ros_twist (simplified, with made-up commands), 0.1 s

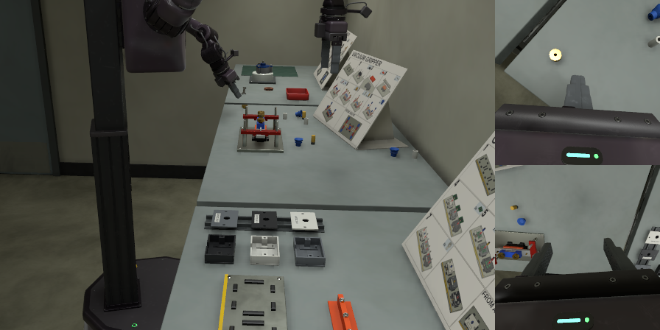R 493 -349 1156, 0 0 -100, -10 -100 0, 79. L 392 328 925, 54 15 -83, 31 -95 3, 0. Base. Camera -57 -1633 1390, 23 91 -36, 97 -24 2

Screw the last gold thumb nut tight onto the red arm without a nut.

right_twist: {linear: {x: 0.003, y: 0.000, z: -0.001}, angular: {x: 0.00, y: 0.00, z: 0.00}}
right_gripper: {position: 0.079}
left_twist: {linear: {x: 0.049, y: 0.011, z: -0.018}, angular: {x: -0.43, y: 0.47, z: 0.22}}
left_gripper: {position: 0.001}
cmd_vel: {linear: {x: 0.000, y: 0.000}, angular: {z: 0.00}}
